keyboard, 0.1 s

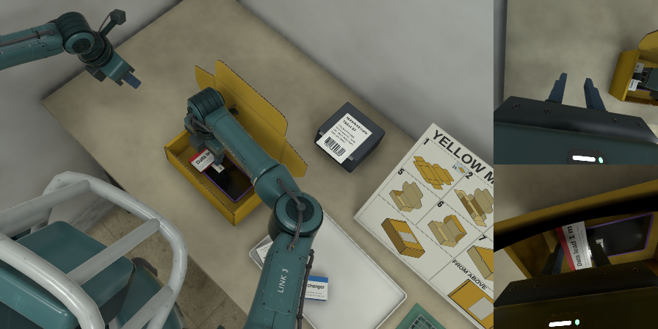R -55 1047 513, 0 100 -1, 71 -1 -71, 47. L -240 932 646, 29 94 18, 69 -8 -71, 34. Base. Camera 1072, 3 91 42, 100 -3 0

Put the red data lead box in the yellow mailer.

R> z6
